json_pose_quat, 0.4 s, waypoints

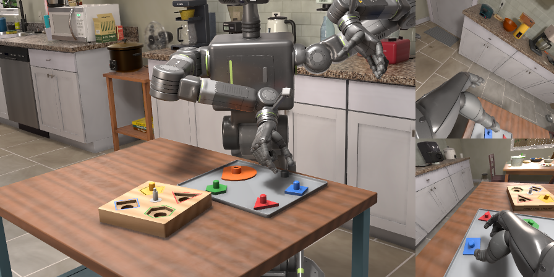R 497 117 76, 38 52 -77, 81 -59 0, 37, tips 15 11 124, 15 82 126, 6 44 74, -10 40 66, -21 39 59. L 394 334 340, 79 -30 -53, -11 -93 36, 96, tips 15 12 123, 21 -106 124, 4 -106 125, -13 -107 122, -28 -104 102. Base. Camera 1944 170 595, -94 -17 -29, -16 99 -6
{"right": {"position": [0.497, 0.117, 0.076], "rotation": [0.157, -0.837, -0.427, -0.304], "gripper": 0.037, "thumb": [0.015, 0.011, 0.124], "index": [0.015, 0.082, 0.126], "middle": [0.006, 0.044, 0.074], "ring": [-0.010, 0.040, 0.066], "little": [-0.021, 0.039, 0.059]}, "left": {"position": [0.394, 0.334, 0.340], "rotation": [0.189, 0.874, 0.035, 0.446], "gripper": 0.096, "thumb": [0.015, 0.012, 0.123], "index": [0.021, -0.106, 0.124], "middle": [0.004, -0.106, 0.125], "ring": [-0.013, -0.107, 0.122], "little": [-0.028, -0.104, 0.102]}, "base": [0.000, 0.000, 0.000]}

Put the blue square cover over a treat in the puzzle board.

{"right": {"position": [0.495, 0.125, 0.071], "rotation": [0.157, -0.835, -0.431, -0.304]}}
